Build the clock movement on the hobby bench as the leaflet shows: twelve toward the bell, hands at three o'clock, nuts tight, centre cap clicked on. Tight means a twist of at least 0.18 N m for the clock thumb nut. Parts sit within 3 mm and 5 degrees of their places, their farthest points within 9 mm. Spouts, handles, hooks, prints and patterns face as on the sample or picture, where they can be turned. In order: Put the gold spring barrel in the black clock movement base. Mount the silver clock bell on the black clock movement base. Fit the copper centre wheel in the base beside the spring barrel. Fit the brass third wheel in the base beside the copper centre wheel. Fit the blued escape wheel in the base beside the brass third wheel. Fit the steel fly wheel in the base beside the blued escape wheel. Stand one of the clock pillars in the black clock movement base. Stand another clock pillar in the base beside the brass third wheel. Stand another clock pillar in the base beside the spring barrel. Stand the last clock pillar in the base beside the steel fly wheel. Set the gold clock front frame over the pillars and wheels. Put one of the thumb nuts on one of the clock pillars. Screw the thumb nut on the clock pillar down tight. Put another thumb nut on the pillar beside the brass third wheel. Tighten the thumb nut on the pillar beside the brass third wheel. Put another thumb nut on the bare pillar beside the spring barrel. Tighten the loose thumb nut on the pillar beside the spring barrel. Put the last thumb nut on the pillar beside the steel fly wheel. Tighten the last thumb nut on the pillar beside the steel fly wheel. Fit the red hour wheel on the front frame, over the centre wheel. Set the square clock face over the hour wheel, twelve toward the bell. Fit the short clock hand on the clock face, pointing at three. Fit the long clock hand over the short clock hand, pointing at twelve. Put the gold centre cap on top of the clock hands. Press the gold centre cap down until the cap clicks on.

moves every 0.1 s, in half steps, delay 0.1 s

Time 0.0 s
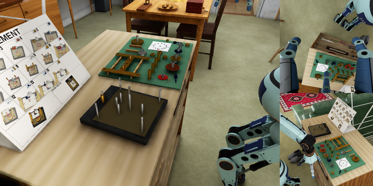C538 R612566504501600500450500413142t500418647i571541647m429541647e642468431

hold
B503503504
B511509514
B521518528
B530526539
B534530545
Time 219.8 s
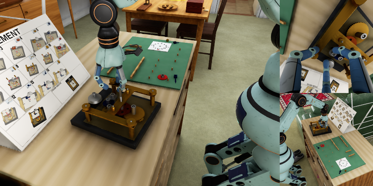C538 R478603394502600502469502405041t500471647i524514646m476514647e550495395

R463500496t500503499
R459500512t500501500
R467502526
R481502532t500497501
R498500530t500496501
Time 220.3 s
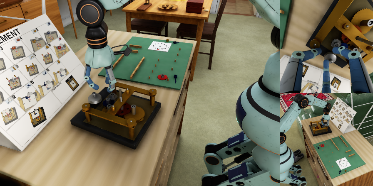C538 R470603397502600502469502405037t500476645i524514646m476514647e546501396

R513500526t500495502
R528500526t500496501
R535500525t500495501
R531500518
R517498509t500501500
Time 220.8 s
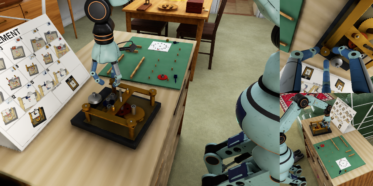C538 R476603403502600502469502405041t500470647i524514646m476514647e549497399

R506500503
hold
hold
Rt500507500i495497500m505497500
R501502501t500513500i490494500m511494500
Rt500509500i492495500m508496500
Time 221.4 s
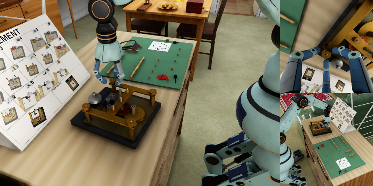C538 R477603404502600502469502405035t500475647i522513647m478513647e550496399

Rt500508497i490494496m511494496
Rt500516491i480488488m521488487
Rt500521488i475485483m526485482
Rt500518491i478488487m523487486
R501498499500508500500t500518491i478487486m523487485
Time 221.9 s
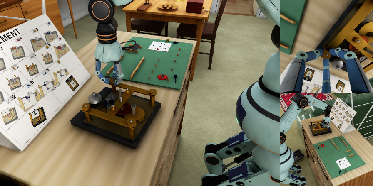C538 R477604404502600502469502405019t500483646i515509646m484509646e550497399

R501498499500546500500i477487485m523486484
R501498499501588499500
R500498500500604497500t500521488i474486482m525484482
R500498500499602499500t500523486i472484479m529484479
R500498500500598500500t500525484i469482476m531483476
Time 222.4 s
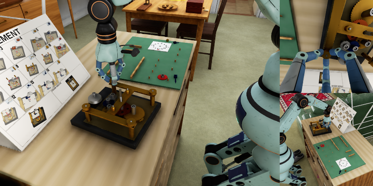C538 R477604404503600500419503441018t500483646i515509645m485508645e549497400

R500498500500594500500
R500498500500588500500t500525485
R500498500500584500500t500523487i471483479m529485479
R499498499500580500500t500517491i477488485m522487486
R499498499500576500500m521488486
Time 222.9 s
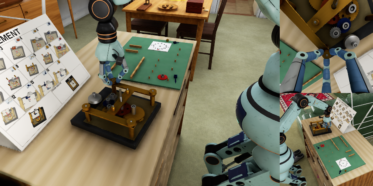C538 R477604404502600498402503521018t500484646i516508646m486508645e550497400

R500498500499570499500t500520489i473486482m524486483
R500498500499566499500t500523487i470485479m527484480
R499498499500562500500t500526484i466485475m529481477
R499498499500552500500i466486475m528479477
R499498501500532500500i467489476
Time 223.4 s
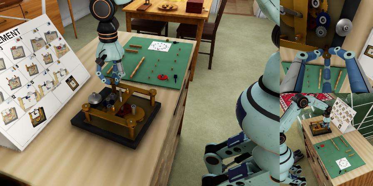C538 R477604403501600497432503574018t500484645i516504645m487512645e550496400

Rt500519489i472494483m521478483
Rt500518490i473497485m518478484
Rt500521488i469495481m521476481
R501498501500504500500t500525485i465493477m526474476
R501498501500530500500
